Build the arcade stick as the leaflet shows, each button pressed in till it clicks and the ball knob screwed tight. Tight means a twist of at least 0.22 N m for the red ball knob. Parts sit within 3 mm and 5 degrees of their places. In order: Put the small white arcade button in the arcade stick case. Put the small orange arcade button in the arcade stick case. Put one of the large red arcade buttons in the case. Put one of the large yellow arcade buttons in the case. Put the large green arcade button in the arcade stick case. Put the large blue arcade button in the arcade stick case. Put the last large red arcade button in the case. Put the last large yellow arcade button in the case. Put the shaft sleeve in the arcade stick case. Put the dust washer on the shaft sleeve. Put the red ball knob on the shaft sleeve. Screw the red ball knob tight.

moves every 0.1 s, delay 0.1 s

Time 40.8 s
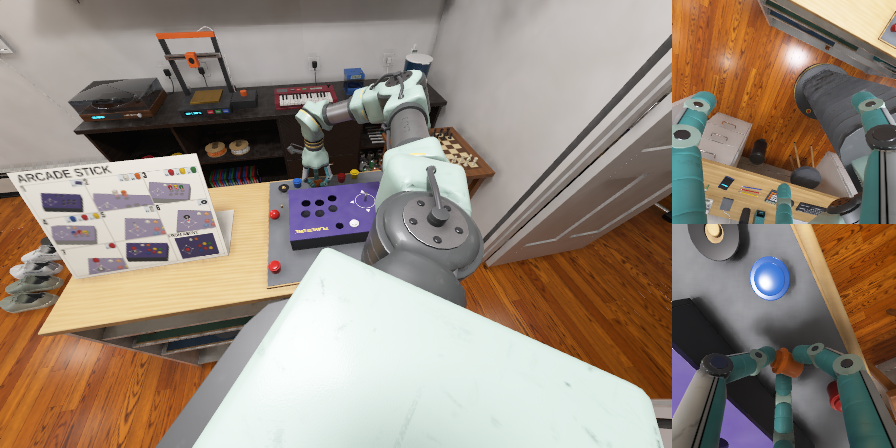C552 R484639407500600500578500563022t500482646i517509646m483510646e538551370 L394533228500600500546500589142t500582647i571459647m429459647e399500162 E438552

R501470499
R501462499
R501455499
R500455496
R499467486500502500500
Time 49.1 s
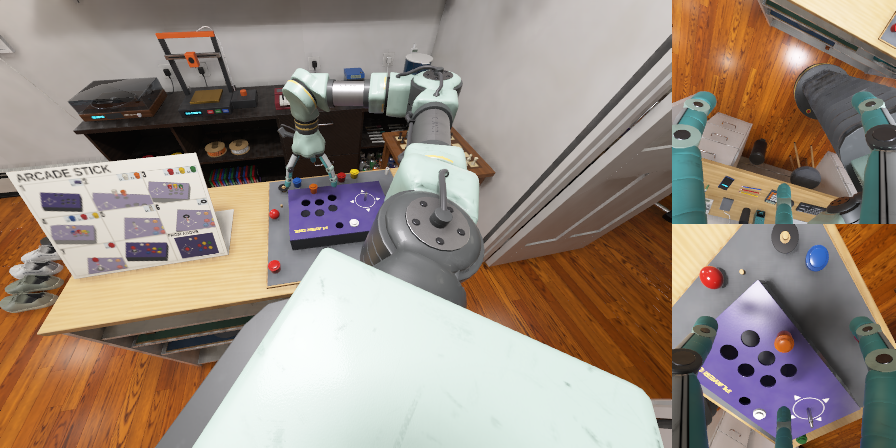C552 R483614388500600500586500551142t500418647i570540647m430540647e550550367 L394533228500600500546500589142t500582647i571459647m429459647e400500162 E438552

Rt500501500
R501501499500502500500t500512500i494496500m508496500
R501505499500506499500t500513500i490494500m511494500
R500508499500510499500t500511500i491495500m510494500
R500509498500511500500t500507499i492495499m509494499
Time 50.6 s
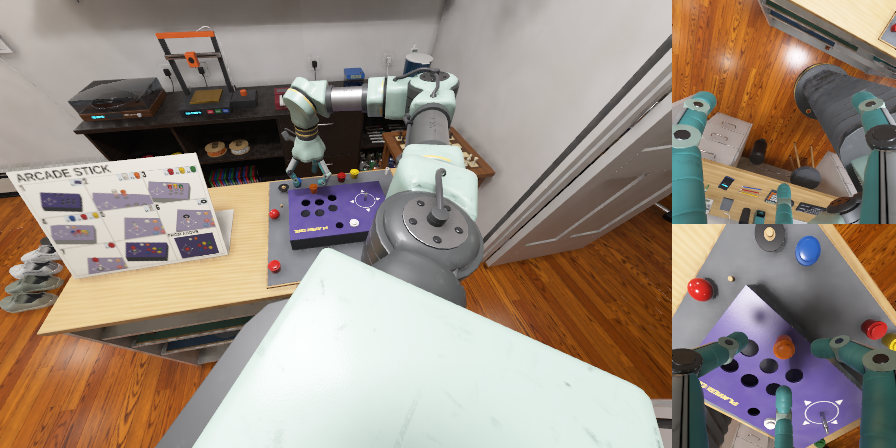C552 R483618388501600500593499538062t500452647i532518639m471516636e550551367 L394533228500600500546500589142t500582647i571459647m429459647e400500162 E438552

Rt500512490i490495496m507496498
Rt500512489i498499499
Rt500510493i496498500
Rt500508496i498498500
Rt500506499
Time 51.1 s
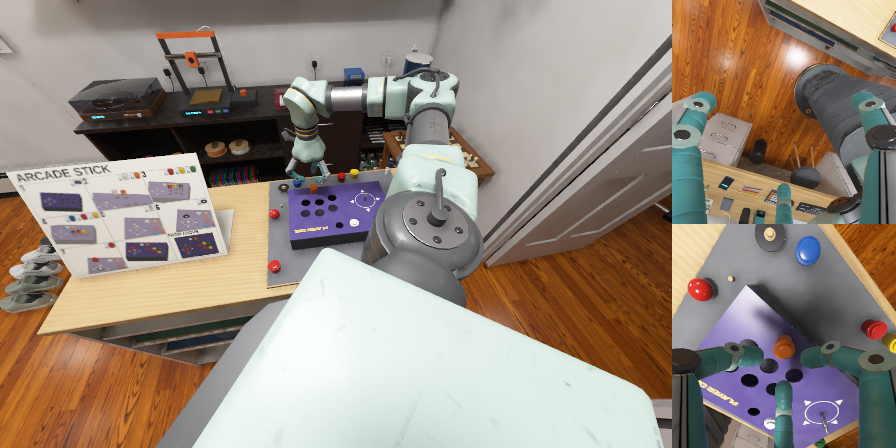C552 R483618388500600500593499538036t500471634i522513633m479512633e550551367 L394533228500600500546500589142t500582647i571459647m429459647e400500162 E438552

Rt500499501i499499499m501500500
Rt500495501i496498497m504498498
Rt500503499i499500500m500501500
R501504498m499501501
R502514498499500501500m498501501
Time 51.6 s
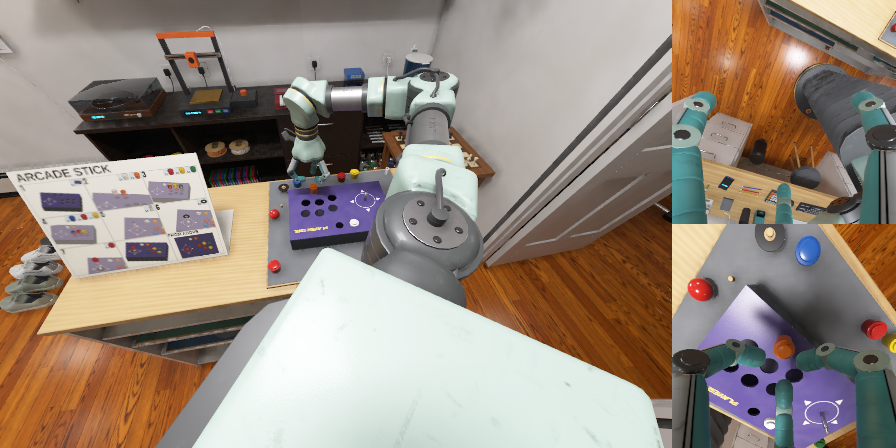C552 R483618388500600500593499538031t500473633i519511632m481511632e550551367 L394533228500600500546500589142t500582647i571459647m429459647e400500162 E438552

R502520498
R502521499
R501515499
R501508498
hold
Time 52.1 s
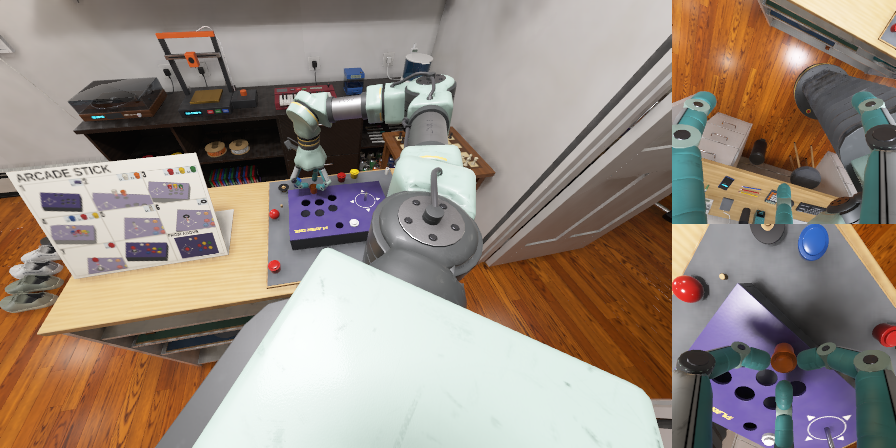C552 R483626387500600499593500538030t500477632i520511633m480512633e549552367 L394533228500600500546500589142t500582647i571459647m429459647e400500162 E438552

hold
Rt500504500i496497500m504497500
hold
Rt500504500i495497500m504497500
Rt500504500i495498500m505498500
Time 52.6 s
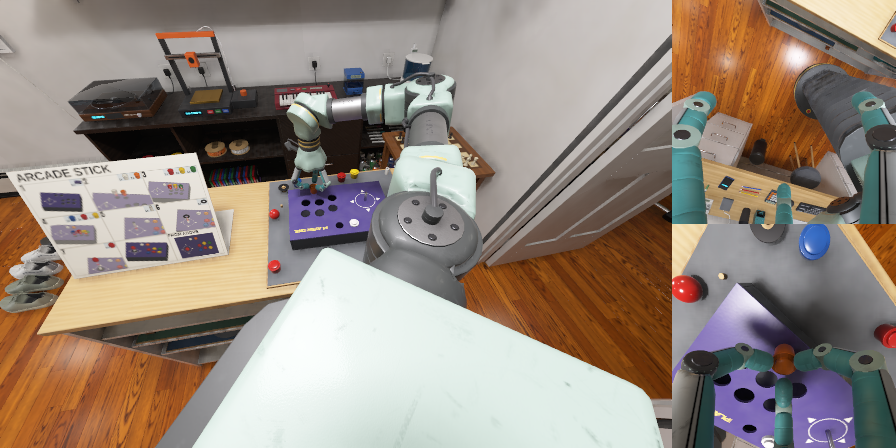C552 R483626387500600499593501538023t500480632i517509633m483510633e549552367 L394533228500600500546500589142t500582647i571459647m429459647e400500162 E438552

Ri495498500m505498500
Rt500504500i495497500m505498500
Rt500504500i495497500m505497500
Rt500501500i495497500m504497500
Rt500501498i497498497m503498497
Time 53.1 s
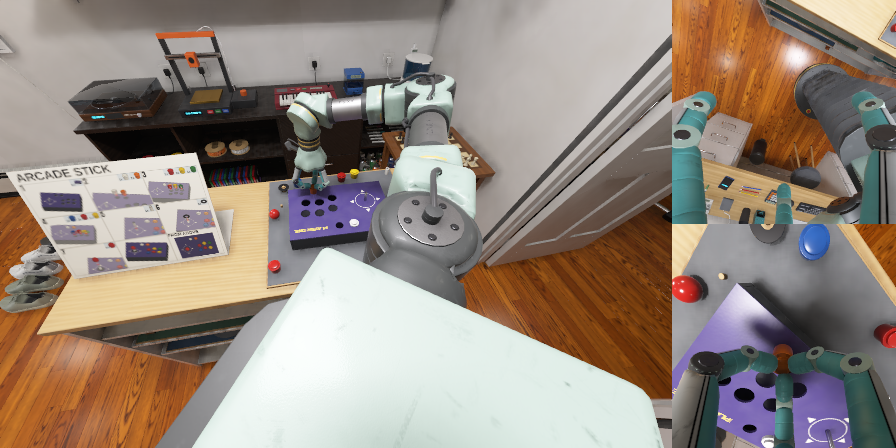C552 R483626387500600499593501538012t500484633i511507634m488507633e550552367 L394533228500600500546500589142t500582647i571459647m429459647e400500162 E438552

Rt500503497i495497495m505497495
hold
hold
Rt500504498i494497496m506497496
Rt500505497i494496495m507496495
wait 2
R500488499
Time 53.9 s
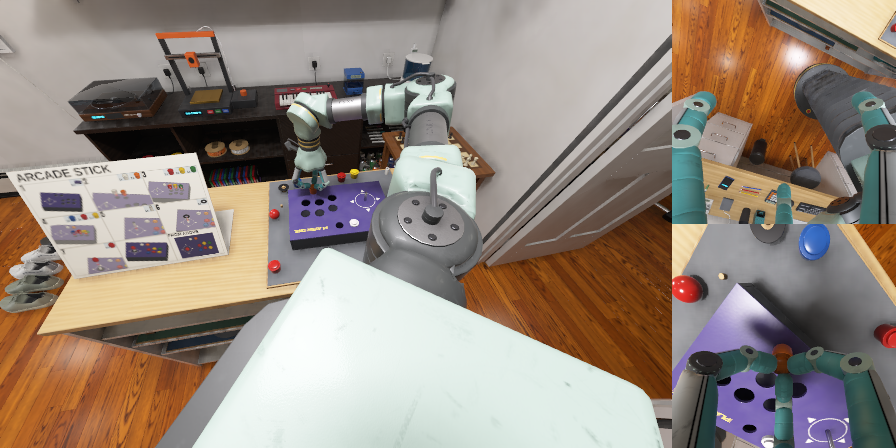C552 R483626387500600499593501538012t500484632i511506633m488507633e550552367 L394533228500600500546500589142t500582647i571459647m429459647e400500162 E438552

R502478496
R509476484
R519482468
R527491455
R531495448
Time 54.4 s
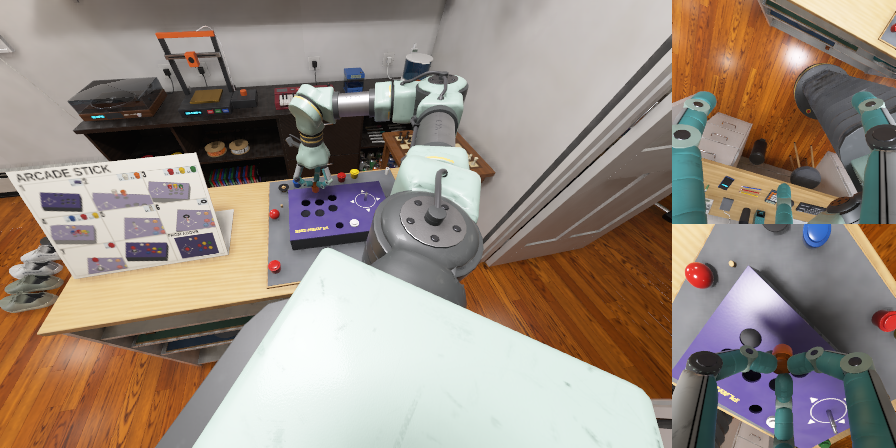C552 R487620381500600500593501538012t500484632i511506633m488507633e554551366 L394533228500600500546500589142t500582647i571459647m429459647e400500162 E438552

R533498446
R533498446
R532500448
R529501452
R521507463
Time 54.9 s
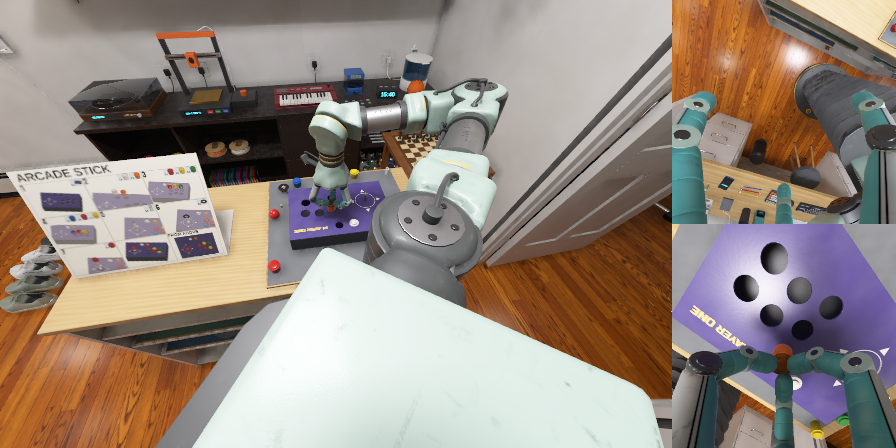C552 R500620360499600500593500538012t500484632i511506633m488507633e569552359 L393533228500600500546500589142t500582647i571459647m429459647e399500163 E438552

R513513477
R506512488
hold
hold
hold
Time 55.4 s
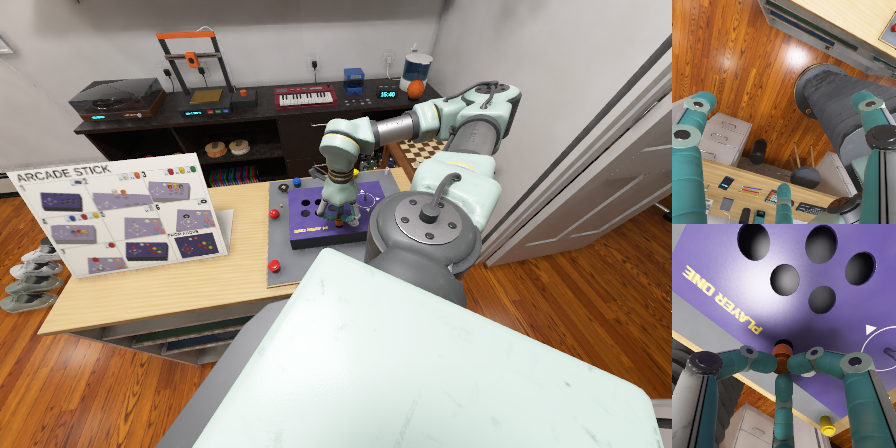C552 R504624352500600500593500538012t500484632i511506633m488507633e574552356 L393533228500600500546500589142t500582647i571459647m429459647e399500163 E438552

hold
R502501499
R502503500
R502506500
R501508500
R500511499
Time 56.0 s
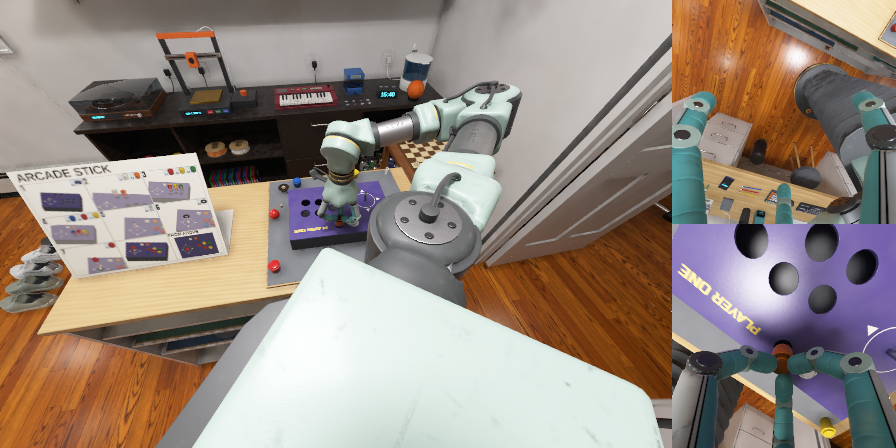C552 R505625352500600499593501538012t500484632i511506633m488507633e574552356 L393533228500600500546500589142t500582647i571459647m429459647e399500163 E438552

R500513499
R501513499
R501512499
R501509499
R500507499
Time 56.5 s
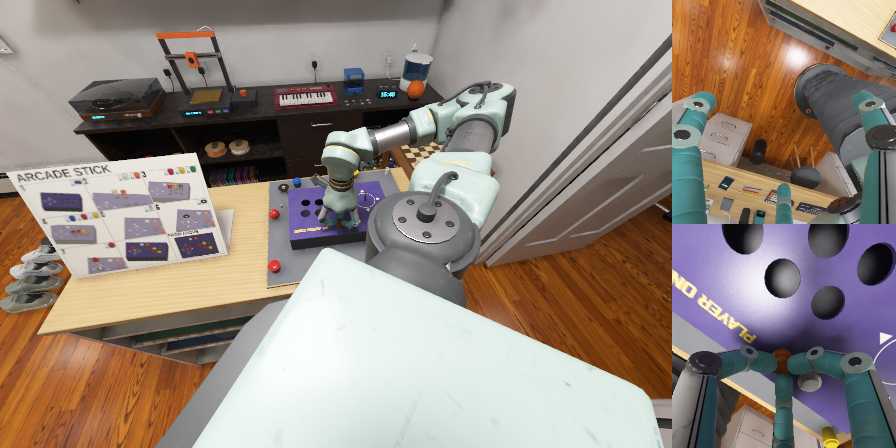C552 R505631352500600499593500538012t500484632i511506633m488507633e573552357 L393533228500600500546500589142t500582647i571459647m429459647e399500163 E438552

hold
R501503499
hold
hold
R501499499
R501495499
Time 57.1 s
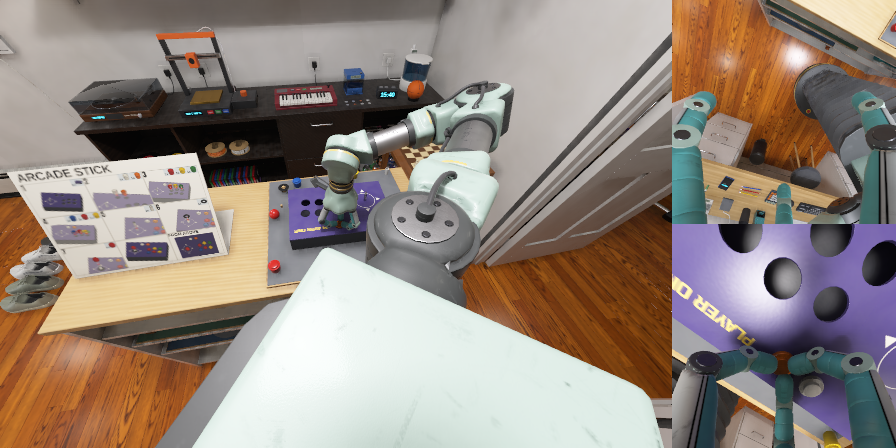C552 R505632353499600500593501538012t500484632i511507632m488507632e572552357 L393533228500600500546500589142t500582647i571459647m429459647e399500163 E438552

hold
hold
hold
hold
hold
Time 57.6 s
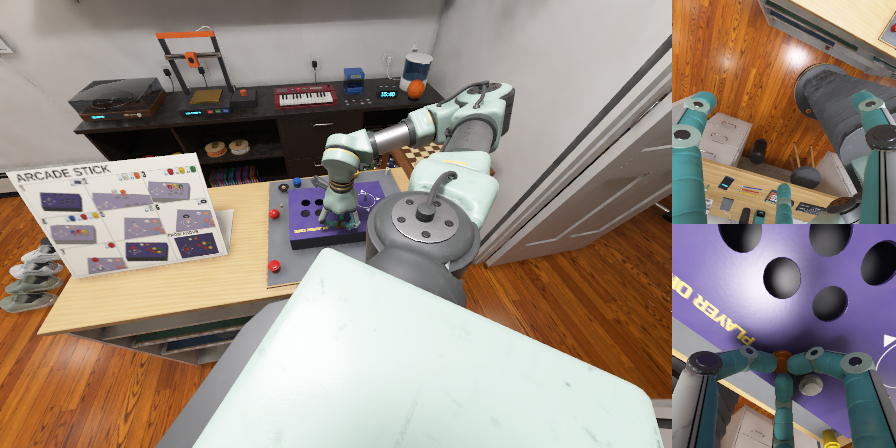C552 R505632352500600499593500538012t500484633i511506632m488507633e572552356 L393533228500600500546500589142t500582647i571459647m429459647e399500163 E438552

hold
Rt500503498i497498498m503498498
Rt500499500i500499500m500499500
Rt500498500i501501500m499501500
Rt500497500i503502500m497502500
Rt500497500i505504500m495503500
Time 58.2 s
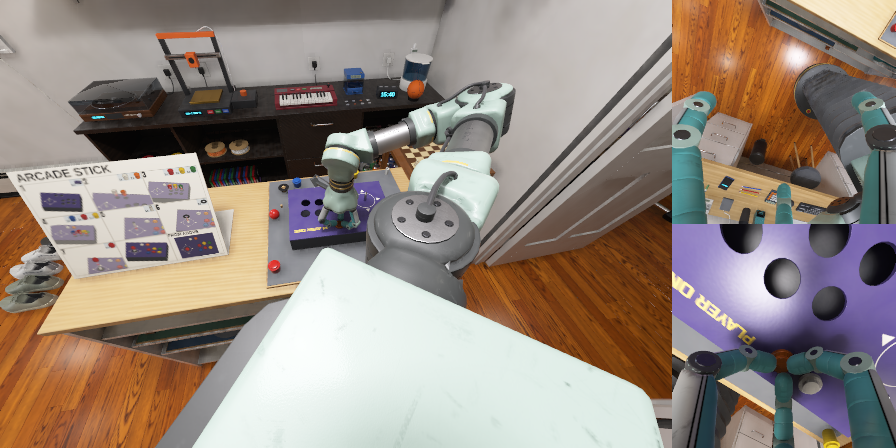C552 R505631352500600499593501538012t500483633i511506632m488506633e572552357 L393533228500600500546500589142t500582647i571459647m429459647e399500163 E438552

Rt500499500i505503500
hold
hold
R499493497t500493500i506504500m494504500
R497482496501500500500
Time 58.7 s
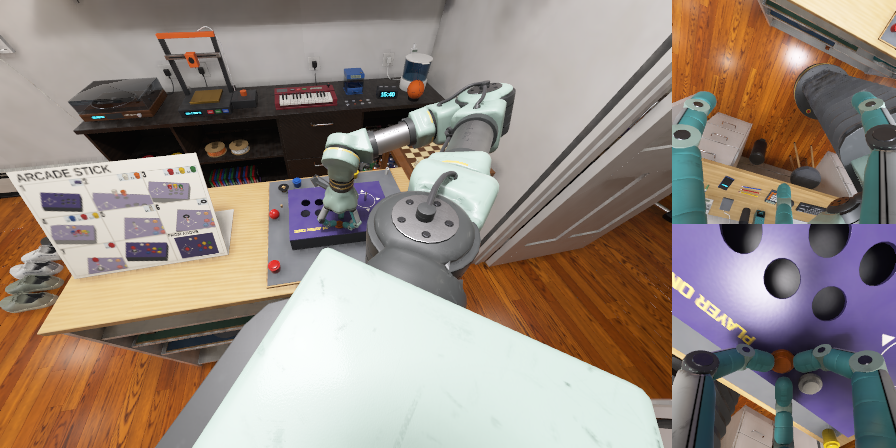C552 R505631352500600499593501538022t500480633i517510632m483510633e573552357 L393533228500600500546500589142t500582647i571459647m429459647e399500163 E438552

R486477490t500495500
R472481480
R458489471
R449495466i501500500
R446497464
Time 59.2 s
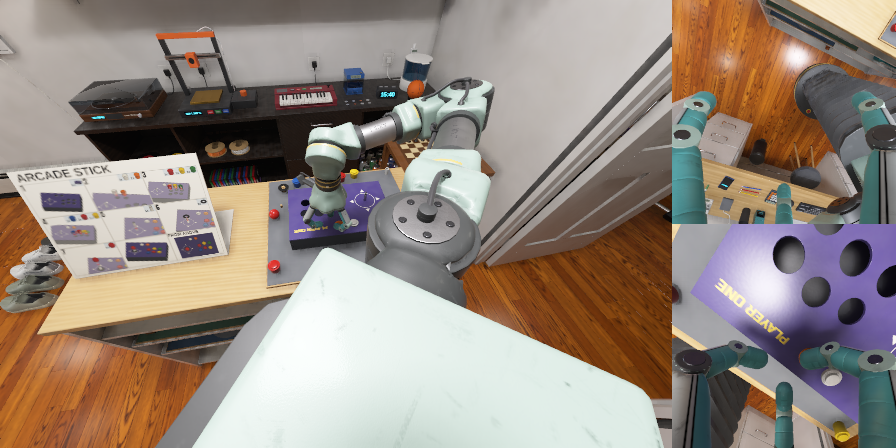C552 R495625346500600500593500538035t500474633i522513632m478513633e564552361 L393533228500600500546500589142t500582647i571459647m429459647e399500163 E438552

R446498463e420501525
R447498463
R447498463
R449500464
R451504465
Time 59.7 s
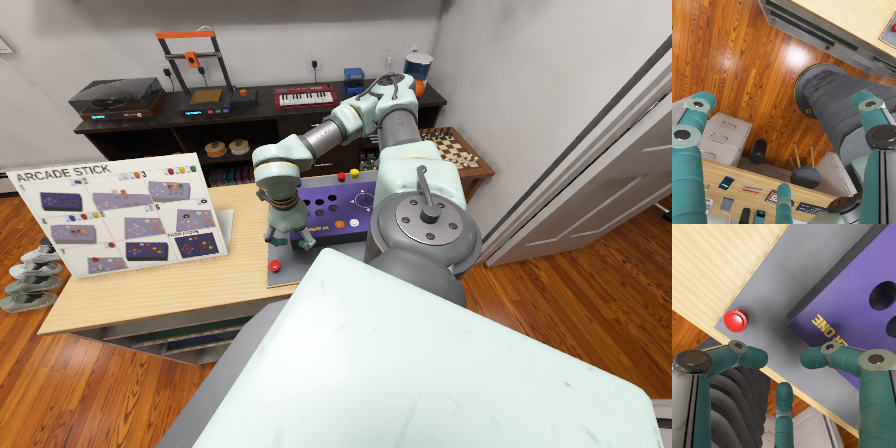C552 R472624331500600501593500538036t500474633i523513632m478513633e532553371 L394533228500600500546500589142t500582647i571459647m429459647e400499163 E438552

R460509472
R474516481
R487516490
R496511496
hold
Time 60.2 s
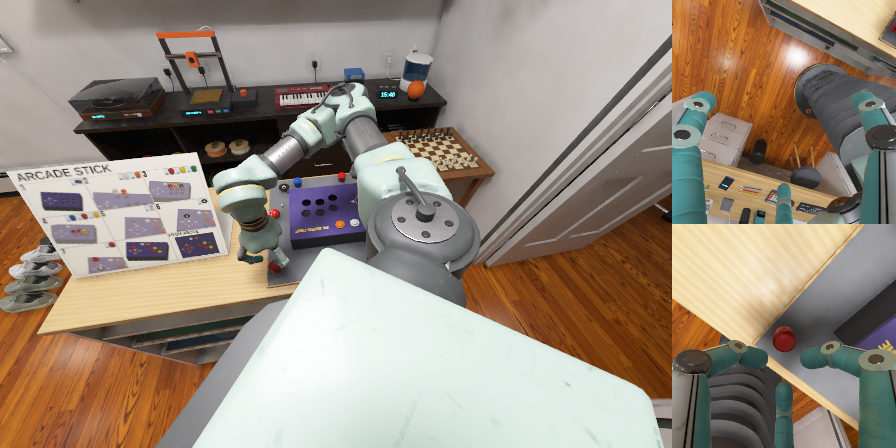C552 R459630322500600500593500538036t500474633i523513632m478513633e509557370 L394533228500600500546500589142t500582647i571459647m429459647e400499163 E438552

hold
hold
hold
hold
hold
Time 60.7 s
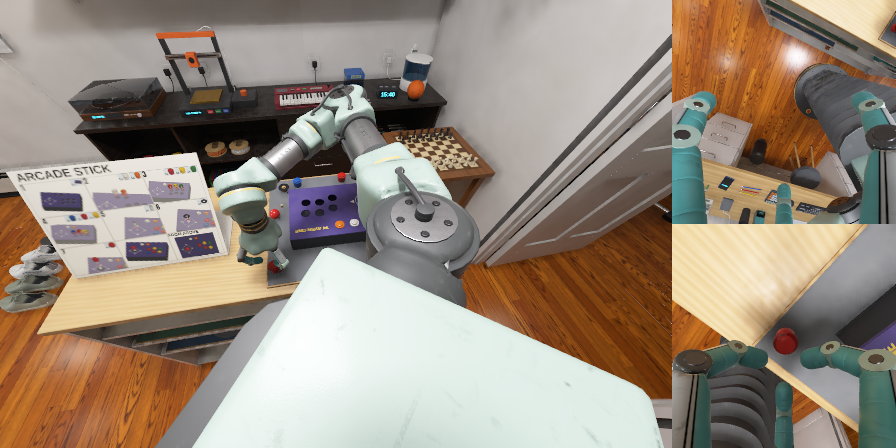C552 R459631322500600500593500538036t500474633i523513632m478513633e509558370 L394533228500600500546500589142t500582647i571459647m429459647e400500163 E438552

hold
R501499500
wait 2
R501507500
R501516501
R501523501
R501524501
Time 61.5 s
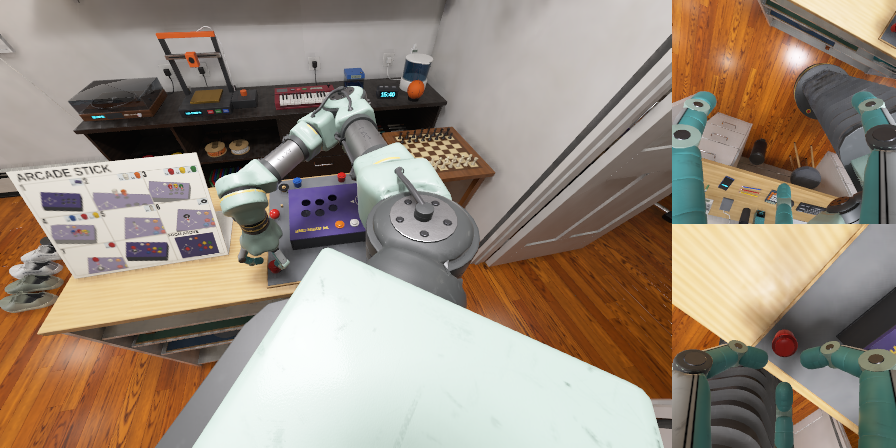C552 R459632323500600500593500538036t500474633i523513632m478513633e509559370 L394533228500600500546500589142t500582647i571459647m429459647e400499163 E438552

R501520500
R501515500
R501508499
hold
R500500499
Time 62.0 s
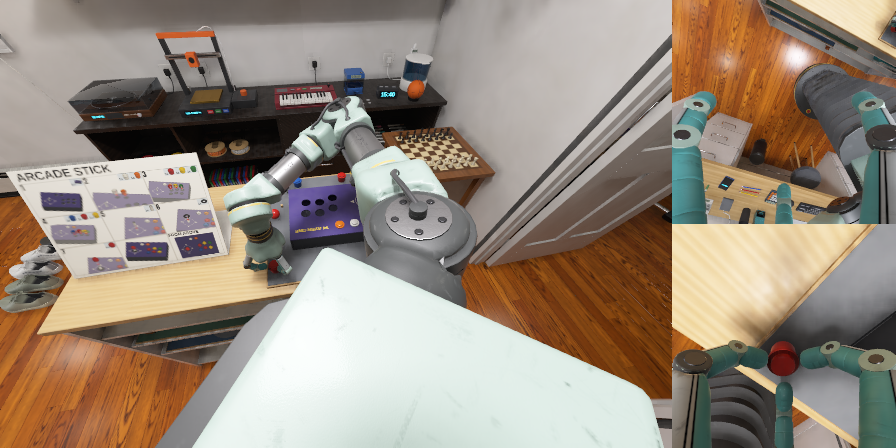C552 R459641323500600500593500538036t500474633i523513632m478513633e509564369 L394533228500600500546500589142t500582647i571459647m429459647e400500163 E438552

Rt500504500i497498500m504498500
Rt500505500i496498500m504497500
R501499499t500505500i496498500m504497500
Rt500503500i496498500m504497500
Rt500503500i496498500m505497500
